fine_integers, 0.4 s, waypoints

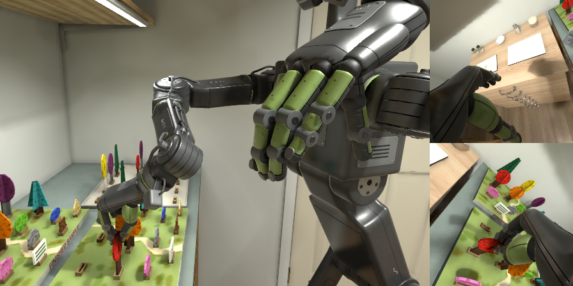R 520 -3 947, 4 -23 -97, 89 -43 14, 0, tips 14 40 124, 24 52 126, 5 54 124, -10 43 56, -22 42 51. L 358 360 1203, 0 0 -100, -100 0 0, 96, tips 15 12 123, 21 -106 124, 4 -106 125, -13 -107 122, -28 -104 102. Base. Camera 553 587 1282, -36 -90 -24, -93 37 2
51963,-260,94695,24805,15395,-1256,0,1422,4045,12426,2433,5152,12593,513,5406,12442,-982,4298,5604,-2176,4168,5096,35762,36047,120343,22211,-22209,-14,9600,1503,1196,12309,2111,-10564,12424,398,-10618,12530,-1255,-10691,12154,-2815,-10436,10222,0,0,0

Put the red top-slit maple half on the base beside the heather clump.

52027,-340,95719,24816,15427,-1342,702,1426,3523,12361,2437,5868,12633,654,6011,12406,-1005,4244,5574,-2123,4129,5134,35916,36078,120309,22219,-22207,-21,9600,1501,1196,12309,2112,-10564,12424,398,-10617,12530,-1257,-10692,12153,-2817,-10436,10223,-10,-7,-1
